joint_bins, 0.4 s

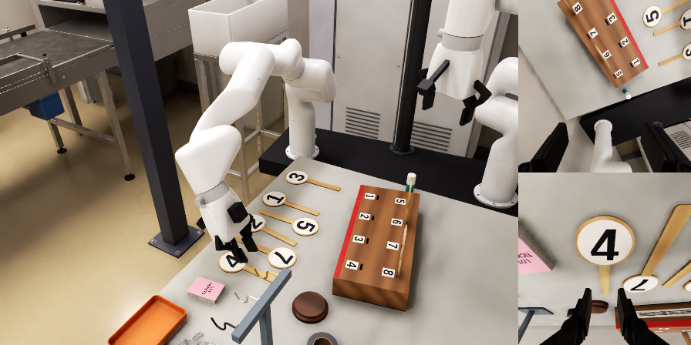R joints 6 43 -3 72 32 64 85, 723 -183 888, 4 45 -89, -100 9 0, 34. L joints 31 -21 -4 106 -1 94 2, 383 170 1158, 1 -2 -100, -43 -90 1, 89. Camera 1354 257 1628, -71 -43 -56, -48 87 -6

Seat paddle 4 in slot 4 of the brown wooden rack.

128 129 128 130 128 126 127 98 128 128 128 128 128 128 128 255
